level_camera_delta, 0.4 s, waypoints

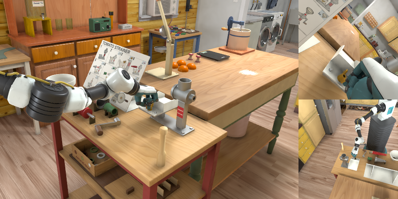R 20 523 1011, 28 96 8, 68 -26 69, 0, tips 21 44 80, 17 47 124, 6 43 75, -10 40 66, -22 39 60. Base. Camera 620, 2 43 90, 100 -4 0

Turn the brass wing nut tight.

R489500509501514500500t500500500i500500500m500500500r500500500l500500500 B500500500
